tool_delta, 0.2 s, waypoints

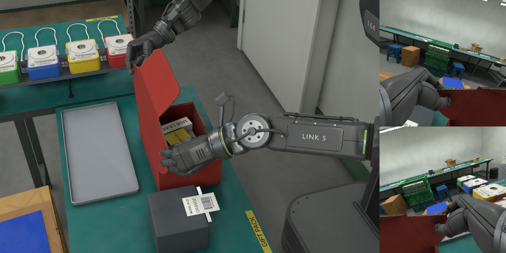R -144 672 1011, -16 57 -80, -98 0 20, 3, tips 13 27 105, 14 49 106, 5 37 62, -8 33 55, -18 33 50. L -54 672 710, -57 57 59, 71 0 70, 0, tips 13 -27 105, 14 -44 106, 5 -36 62, -8 -34 55, -18 -33 50. Base. Camera 852, -1 65 76, 100 1 0

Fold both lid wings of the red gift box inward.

R497477498490500507497t499505500i500494500m500500500r500500501l500500500 L498524498510500493499t500494500i500501499m500500500r500500500l500499500 B500500500
